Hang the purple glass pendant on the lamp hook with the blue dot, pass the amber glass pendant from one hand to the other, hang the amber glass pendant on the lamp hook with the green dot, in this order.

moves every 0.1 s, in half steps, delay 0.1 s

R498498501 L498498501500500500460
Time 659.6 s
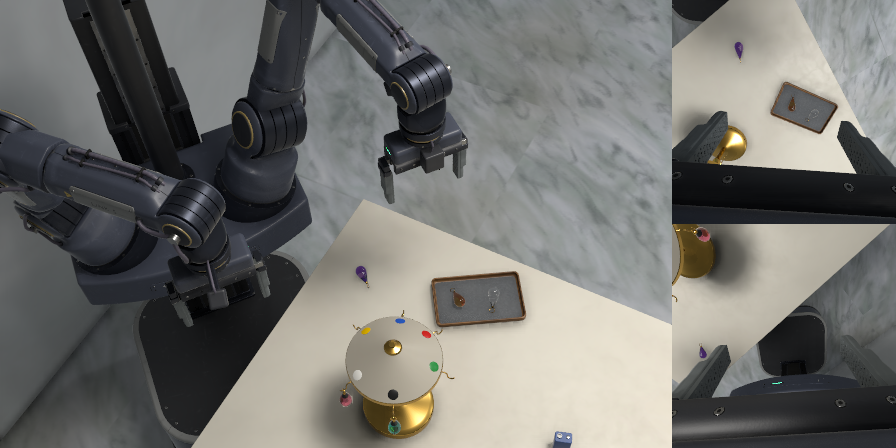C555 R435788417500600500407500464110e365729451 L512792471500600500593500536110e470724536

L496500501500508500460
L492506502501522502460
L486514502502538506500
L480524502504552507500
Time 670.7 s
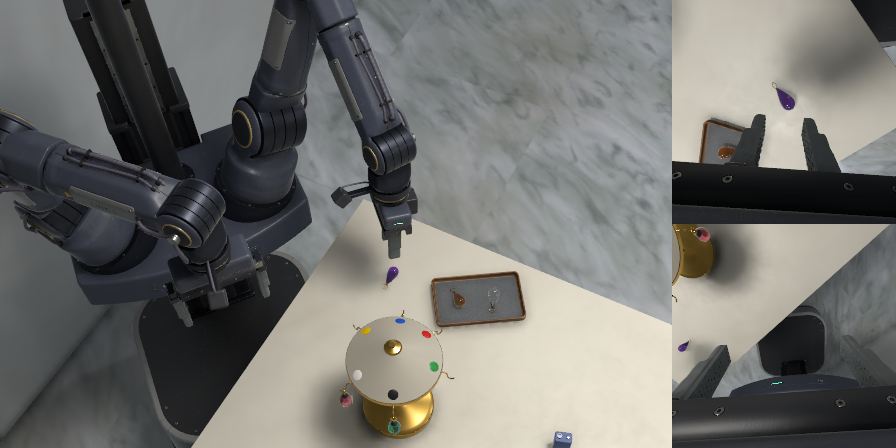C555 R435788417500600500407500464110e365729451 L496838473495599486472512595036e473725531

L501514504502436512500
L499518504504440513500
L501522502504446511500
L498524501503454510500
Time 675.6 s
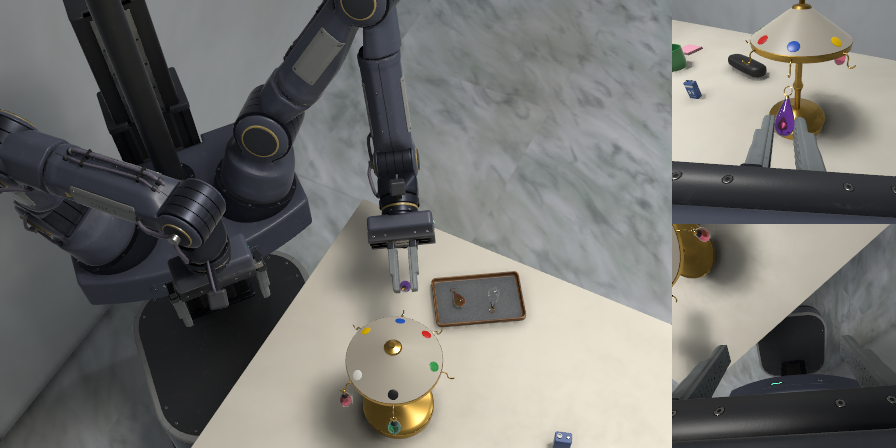C555 R435788417500600500407500464110e365729451 L502826441503527404401511500018e496737525

L497500482489492497500
hold
L496498501
hold
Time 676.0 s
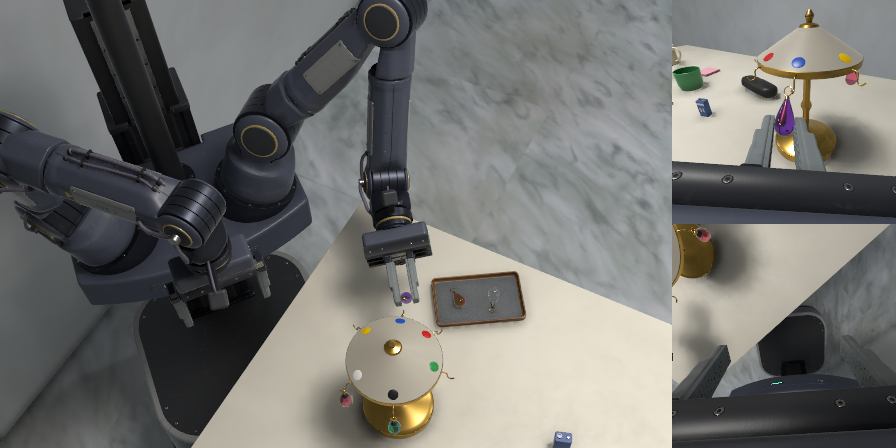C555 R435788417500600500407500464110e365729451 L502826437510516402401513492018e503743521

L497500499
L498502486
L498504473
L497506476
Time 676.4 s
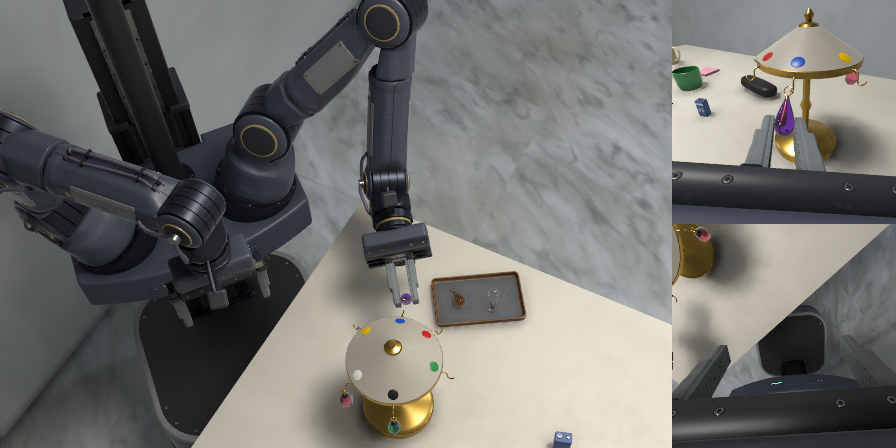C555 R435788417500600500407500464110e365729451 L502826435510516402401513492018e503744520

L496508487
L496508493496500499500
L496508493492500500500
L494508489482500503500
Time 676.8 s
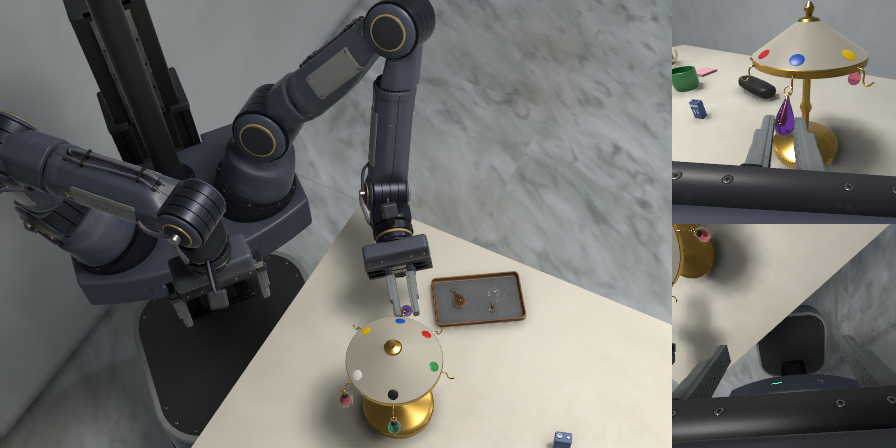C555 R435788417500600500407500464110e365729451 L502828431510515402401513492018e506747517

L493506485472500505500
L496504487468500506500e556586485
L496502489470500505500e547580489
L496500495480500504500e527552492
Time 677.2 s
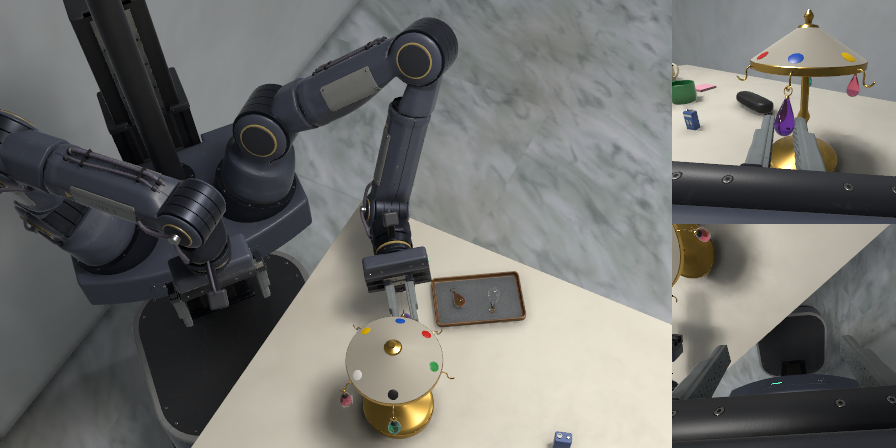C555 R435788417500600500407500464110e365729451 L501830428510498401401508490018e516761513

hold
L496498501
hold
L498500501500500500518
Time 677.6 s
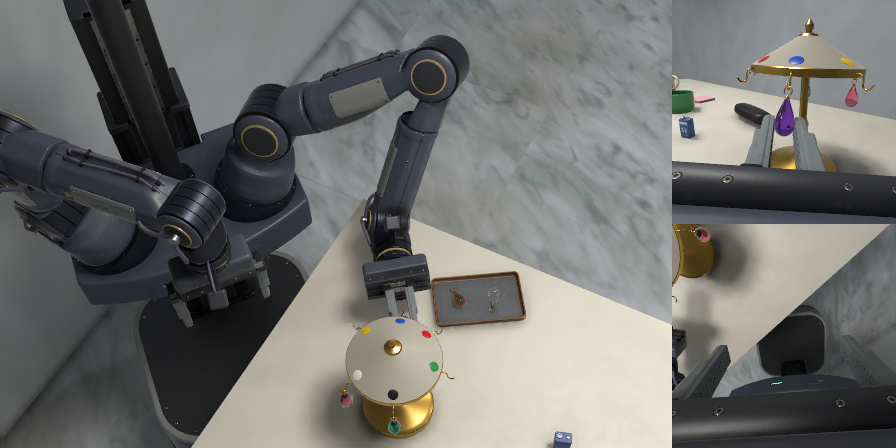C555 R435788417500600500407500464110e365729451 L501830428510490401401505489018e520767512

hold
hold
hold
hold
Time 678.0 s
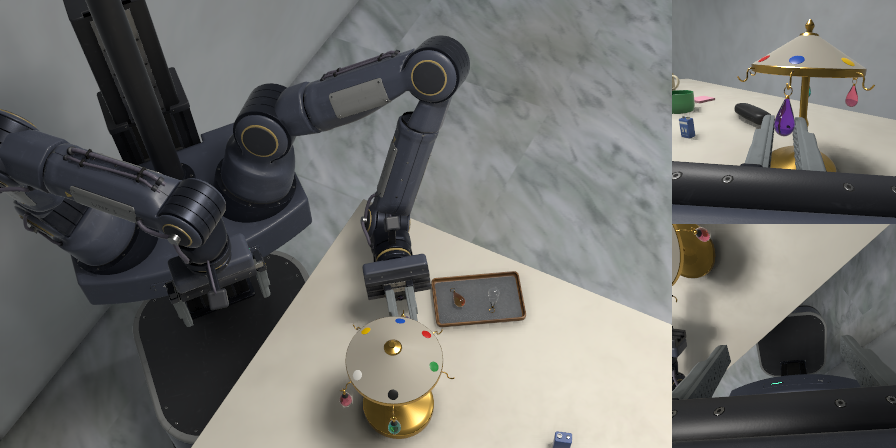C555 R435788417500600500407500464110e365729451 L501831428510489401401505489024e520767512

hold
hold
hold
hold
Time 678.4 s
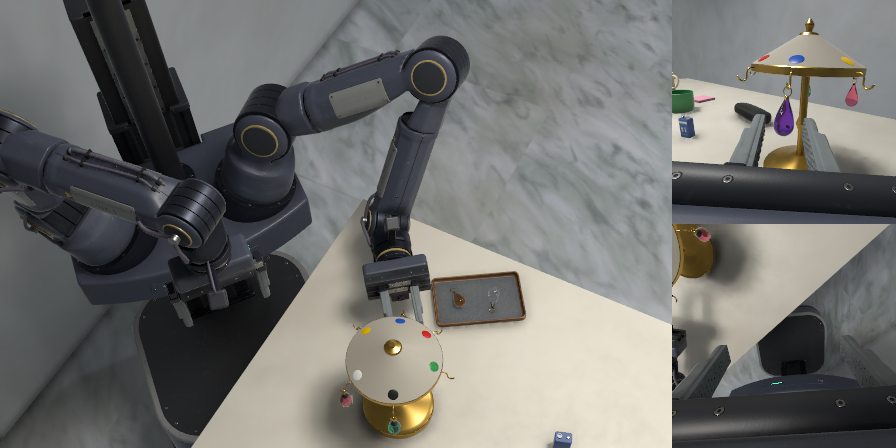C555 R435788417500600500407500464110e365729451 L501831428510490401401505489036e520767512

hold
hold
hold
hold
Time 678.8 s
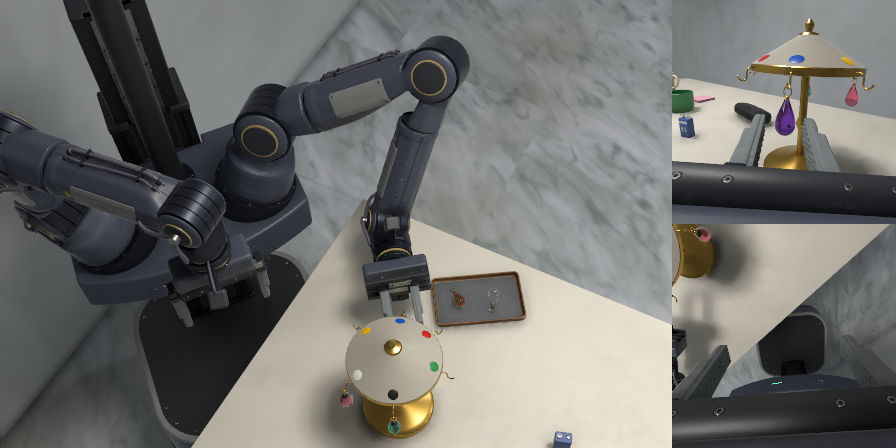C555 R435788417500600500407500464110e365729451 L501831428510490401401505489036e520767512

L497498516
L496500533501500497500
L498504547508502493500
L504506553519504488500
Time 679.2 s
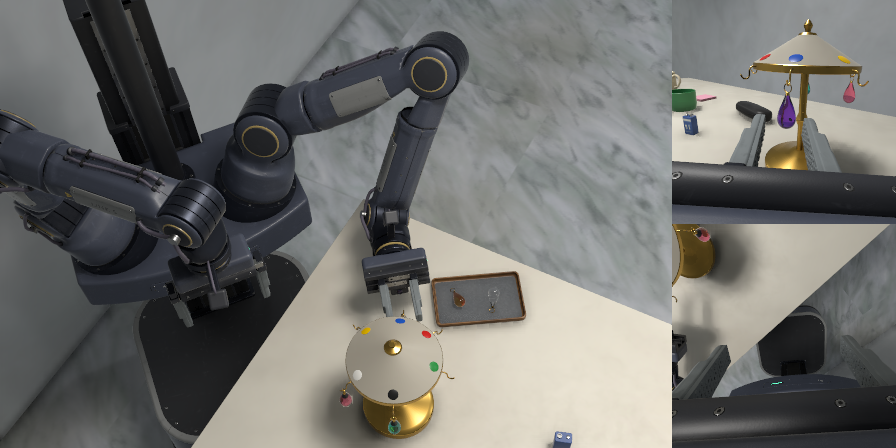C555 R435788417500600500407500464110e365729451 L501831432510491401401506490036e520767514

L522508550535508478500
L539508544547512469500
L551506530552518465500
L558506517552524467500
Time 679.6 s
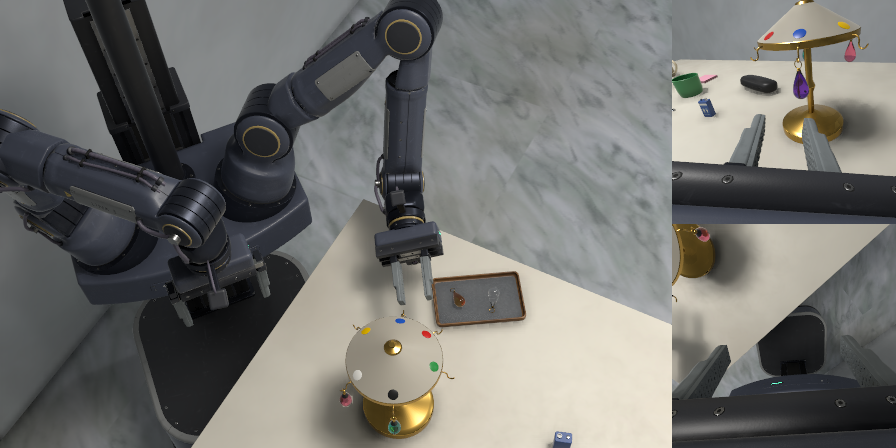C555 R435788417500600500407500464110e365729451 L507833442503517402403526501036e510750521

L562504510551528469500
L561502508548530472500
L556500505543530476500
L555500502541534477500
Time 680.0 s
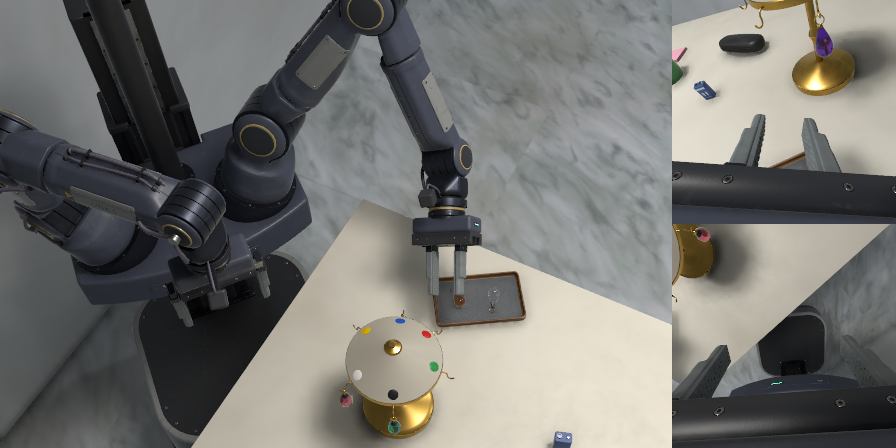C555 R435788417500600500407500464110e365729451 L520834444491552415415540533036e496737523

L556502499540540479500
L557502501541544483500
L559504502542548487500
L558504503541552489500
